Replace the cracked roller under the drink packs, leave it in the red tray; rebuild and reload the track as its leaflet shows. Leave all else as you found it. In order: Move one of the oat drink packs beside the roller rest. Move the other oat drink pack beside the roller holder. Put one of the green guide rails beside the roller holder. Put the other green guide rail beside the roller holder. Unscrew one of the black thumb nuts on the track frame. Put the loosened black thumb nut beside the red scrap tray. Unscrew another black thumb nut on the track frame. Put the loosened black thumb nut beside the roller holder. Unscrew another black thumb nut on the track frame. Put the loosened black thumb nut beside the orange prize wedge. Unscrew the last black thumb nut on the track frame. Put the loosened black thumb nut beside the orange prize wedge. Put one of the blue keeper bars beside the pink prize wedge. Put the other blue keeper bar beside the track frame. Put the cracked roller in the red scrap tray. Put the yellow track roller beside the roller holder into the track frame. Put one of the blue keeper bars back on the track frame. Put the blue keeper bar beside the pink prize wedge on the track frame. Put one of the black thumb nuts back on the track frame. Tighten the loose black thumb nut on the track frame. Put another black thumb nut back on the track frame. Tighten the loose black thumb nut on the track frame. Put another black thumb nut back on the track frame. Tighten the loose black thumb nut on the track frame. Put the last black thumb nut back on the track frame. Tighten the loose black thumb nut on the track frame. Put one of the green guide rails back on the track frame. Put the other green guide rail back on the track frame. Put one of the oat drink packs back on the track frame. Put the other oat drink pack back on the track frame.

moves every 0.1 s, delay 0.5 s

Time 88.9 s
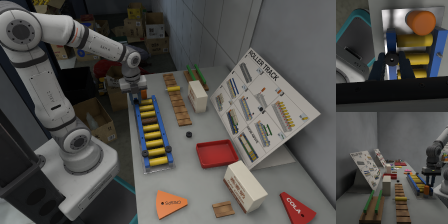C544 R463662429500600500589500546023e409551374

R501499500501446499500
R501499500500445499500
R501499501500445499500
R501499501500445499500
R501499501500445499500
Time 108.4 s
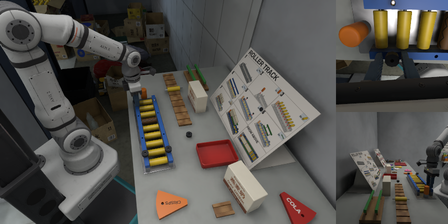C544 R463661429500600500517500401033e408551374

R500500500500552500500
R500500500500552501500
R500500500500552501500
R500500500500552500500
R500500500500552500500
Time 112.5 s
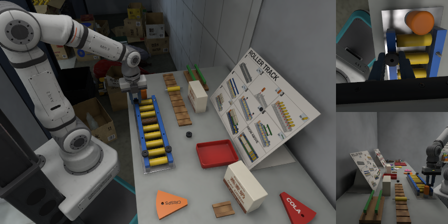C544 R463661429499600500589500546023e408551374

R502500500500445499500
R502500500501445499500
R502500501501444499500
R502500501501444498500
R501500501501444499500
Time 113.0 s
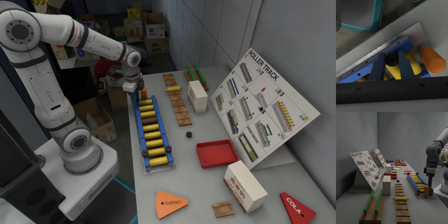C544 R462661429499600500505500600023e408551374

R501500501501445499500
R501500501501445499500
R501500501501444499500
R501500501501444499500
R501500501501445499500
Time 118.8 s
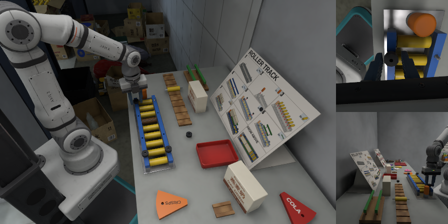C544 R463661429500600500594500533033e408551374

hold
R501500500500488500500
R501500500500466500500
R501500500500451499500
R501500500500446499500
R501500500500445499500
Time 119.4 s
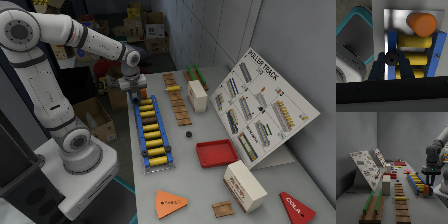C544 R463661429500600500594500533023e408551374

R501500500500446499500
R501500500500446499500
R501500500500446499500
R501500500500446499500
R501500501500446499500
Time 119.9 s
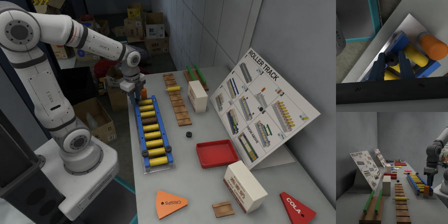C544 R463661429500600500538500592023e408551374

R501500501500446499500
R501500501500446499500
R501500501501446499500
R501500501501446499500
R501500501500447499500
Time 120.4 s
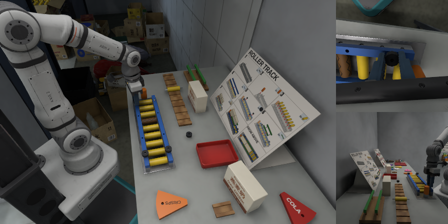C544 R463661429499600500442500581023e408551374

R501500501500447499500
R501500501501446499500
R500500501500446499500
R500500501500446499500
R500500501501446499500
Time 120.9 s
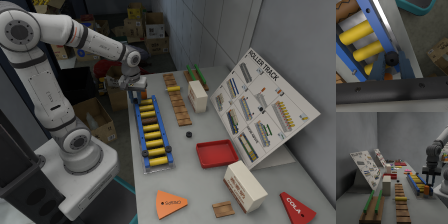C544 R463661429500600500400500493023e408551374

R500499501500446500500
R500499500500446500500
R500499500500459500500
R500499500500480500500
hold
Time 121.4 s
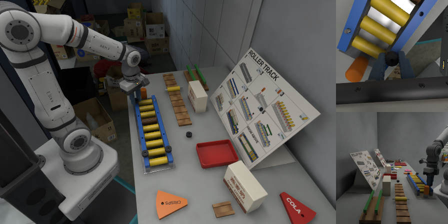C544 R463660429500600500453500412023e408551374

hold
hold
R501487499500505500500
R505475498500512500500
R519475492501525500500
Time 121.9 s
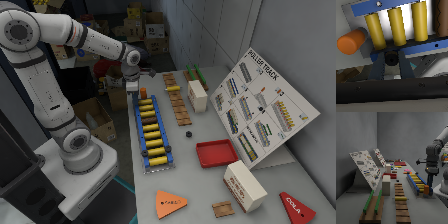C544 R463660429500600500510500401023e408551374

R535484486500539500500
R545492481500548500500
R549498479499551500500
R551503478499552500500
R552506478499552500500
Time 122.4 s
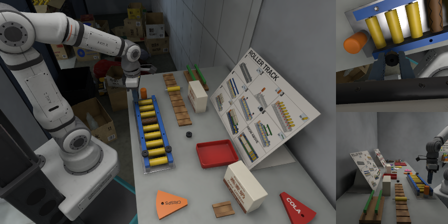C544 R466652428500600501490501401023e406551372

R551506478500552499500
R551507478500553499500
R551508478499553500500
R551510479499553500500
R551511479500552499500
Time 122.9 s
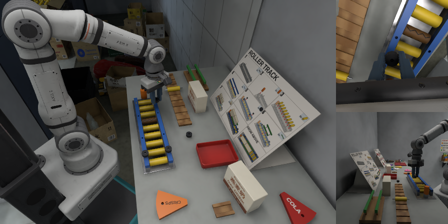C544 R493651417499600500413499450023e418551380

R549513479500552499500
R546516480500550500500
R541520483500546500500
R527526489500534499500
R512531495499521499500
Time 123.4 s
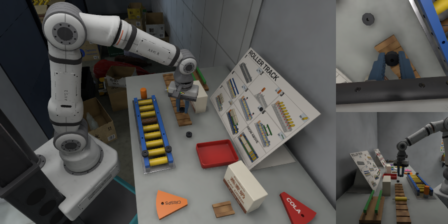C544 R520656406500600500411499545023e440556383

R503528499499510500500
R501521500
R500512500
hold
hold
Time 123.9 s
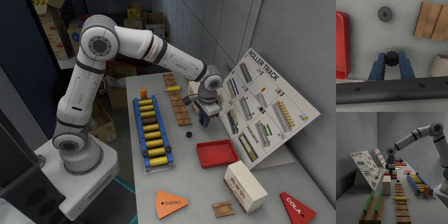C544 R537668398500600500463500593023e458564384

R500500500
hold
hold
hold
R500500500500500500515
hold
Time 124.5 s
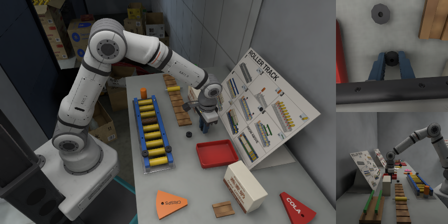C544 R538674398500600500465500594023e460565384

hold
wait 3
R500494500
R500482500500502500500
R495471497500511499500
R485469490500528500500
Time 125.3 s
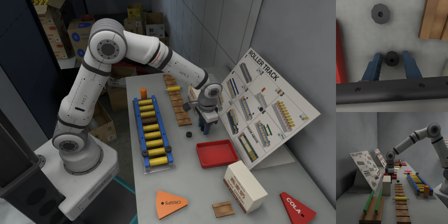C544 R538674398500600500465500594038e460565384

R474473483501542500500
R468479478501548500500
R463483475500550501500
R462485474500551501500
R462487474500551500500
